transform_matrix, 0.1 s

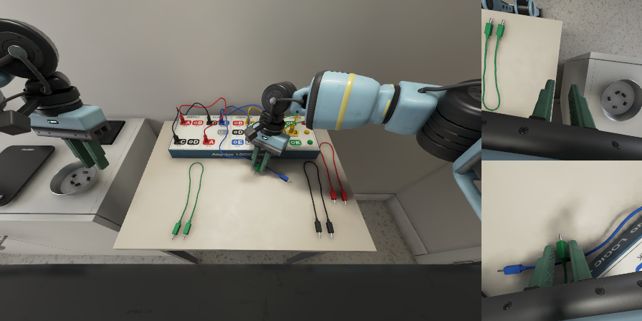R 500 -56 829, -29 19 -94, 55 84 0, 22. L 415 320 961, -28 3 -96, 11 99 0, 22. Base. Head 0 54. Camera 200 0 1264, 59 0 -81, 0 -100 0
right matrix: -0.785 0.548 -0.289 0.500 0.515 0.837 0.186 -0.056 0.343 -0.003 -0.939 0.829; gripper: 0.022
left matrix: -0.953 0.109 -0.282 0.415 0.106 0.994 0.028 0.320 0.283 -0.003 -0.959 0.961; gripper: 0.022
base: 0.000 0.000 0.000
head: 0.001 0.942

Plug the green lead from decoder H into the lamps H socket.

right matrix: -0.785 0.548 -0.288 0.500 0.515 0.837 0.186 -0.056 0.343 -0.003 -0.939 0.829; gripper: 0.000
